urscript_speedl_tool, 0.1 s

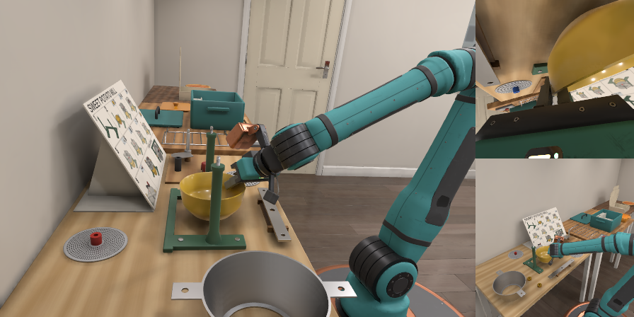R 12 358 792, -57 66 49, -75 -17 -64, 9. Camera 425, 3 34 94, 100 -8 0

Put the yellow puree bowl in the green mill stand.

speedl(in_tool([0.001, 0.003, 0.003, 0.00, 0.00, 0.00]), a=5)
rq_move(255)
